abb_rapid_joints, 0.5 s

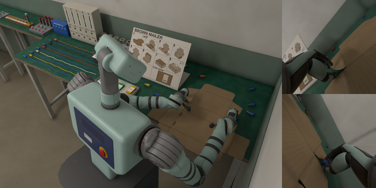R joints 26 15 0 86 23 -40 0, 639 -257 18, 54 -10 -84, 82 27 50, 9, tips 12 28 104, 18 50 105, 3 49 105. L joints 44 6 -45 79 -4 -93 104, 595 36 20, 45 14 -88, -84 -27 -47, 21, tips 13 -22 104, 18 -56 106, 4 -55 105. Torso joints 236. Base. Camera -279 -512 1037, 49 53 -70, 70 -72 -5
T_ROB_R: MoveAbsJ [25.8,15.1,-0.4,86.2,22.9,-40.3,-0.4], vmax, fine, tool0;
T_ROB_R: g_MoveTo 8.9;
T_ROB_R: Set_thumb [12.0,28.1,104.0];
T_ROB_R: Set_index [18.3,50.0,105.2];
T_ROB_R: Set_middle [3.4,49.2,105.2];
T_ROB_L: MoveAbsJ [44.2,6.4,-44.7,78.8,-4.2,-93.4,103.5], vmax, fine, tool0;
T_ROB_L: g_MoveTo 20.9;
T_ROB_L: Set_thumb [12.7,-22.1,104.2];
T_ROB_L: Set_index [17.7,-55.6,105.5];
T_ROB_L: Set_middle [3.5,-55.4,105.4];
Set_torso [235.9];
Set_base [0.0,0.0,0.0];

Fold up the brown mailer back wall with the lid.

T_ROB_R: MoveAbsJ [26.8,15.3,0.0,87.7,23.8,-43.2,0.6], vmax, fine, tool0;
T_ROB_R: g_MoveTo 0.0;
T_ROB_R: Set_thumb [13.5,35.5,102.3];
T_ROB_R: Set_index [17.3,43.7,103.1];
T_ROB_R: Set_middle [3.5,44.5,103.9];
T_ROB_L: MoveAbsJ [44.7,6.3,-43.2,80.2,-3.2,-94.7,101.7], vmax, fine, tool0;
T_ROB_L: g_MoveTo 21.3;
T_ROB_L: Set_thumb [12.5,-22.4,104.8];
T_ROB_L: Set_index [17.7,-55.1,105.1];
T_ROB_L: Set_middle [3.6,-55.5,105.4];
Set_base [0.1,-0.2,0.0];
